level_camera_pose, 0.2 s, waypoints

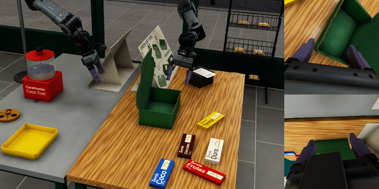R -194 772 1647, 40 92 -4, 10 1 100, 94. L 195 792 1649, -22 87 -45, -95 -29 -10, 89. Base. Camera 948, 1 47 88, 100 -2 0
R452693662540592496510501600094 L549698662478587455405471490089 B500500500

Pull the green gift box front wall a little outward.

R451693662 L550703659483584448401487511045
